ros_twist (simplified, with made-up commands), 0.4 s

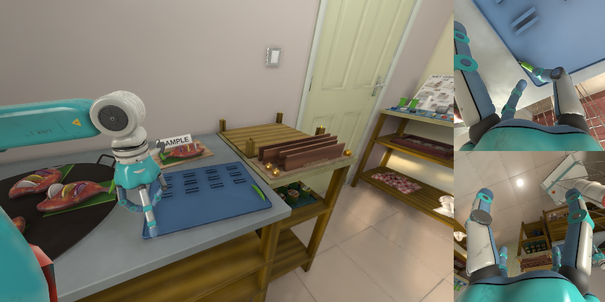R 301 -379 423, 0 0 -100, 0 100 0, 126, tips 0 -73 123, 72 0 123, 0 72 123, -72 0 123. L 248 386 46, 0 1 -100, 95 -32 0, 16, tips 0 15 123, 96 0 108, 0 -15 122, -96 0 109. Base. Head 40 27. Camera 146 59 332, 68 57 -45, 64 -77 0

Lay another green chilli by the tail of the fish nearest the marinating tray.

right_twist: {linear: {x: 0.000, y: 0.000, z: 0.000}, angular: {x: 0.00, y: 0.00, z: 0.00}}
right_gripper: {position: 0.126}
right_thumb: {thumb_x: 0.000, thumb_y: 0.000, thumb_z: 0.000}
right_index: {index_x: 0.000, index_y: 0.000, index_z: 0.000}
right_middle: {middle_x: 0.000, middle_y: 0.000, middle_z: 0.000}
right_ring: {ring_x: 0.000, ring_y: 0.000, ring_z: 0.000}
left_twist: {linear: {x: -0.011, y: -0.055, z: -0.001}, angular: {x: 0.00, y: 0.00, z: 0.00}}
left_gripper: {position: 0.015}
left_thumb: {thumb_x: 0.000, thumb_y: 0.001, thumb_z: 0.003}
left_index: {index_x: 0.000, index_y: 0.000, index_z: 0.000}
left_middle: {middle_x: 0.000, middle_y: -0.002, middle_z: 0.003}
left_ring: {ring_x: 0.000, ring_y: 0.000, ring_z: 0.000}
cmd_vel: {linear: {x: 0.000, y: 0.000}, angular: {z: 0.000}}
head: {pan: 0.00, tilt: 0.00}
